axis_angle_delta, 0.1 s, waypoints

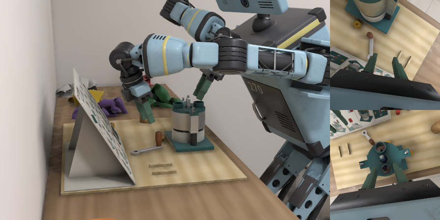R 380 26 177, 46 -9 -88, -20 -98 0, 45. L 595 123 144, -35 -3 -94, -11 99 1, 43. Base. Camera 1023 1486 536, -33 -91 -25, -94 34 -1

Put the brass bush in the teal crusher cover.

right position: 0.9 -0.3 4.0; rotation: 0.22 -0.96 -0.17 0.6
left position: 0.0 0.0 0.1
base: 0.0 0.0 0.0
